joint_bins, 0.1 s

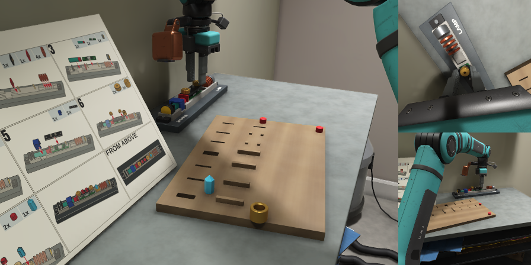R joints 25 30 72 0 78 -116, 868 -376 69, 0 0 -100, -100 -1 0, 26. Camera 218 395 358, 58 -71 -40, -77 -64 1

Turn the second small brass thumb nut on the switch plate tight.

128 128 128 128 128 89 60
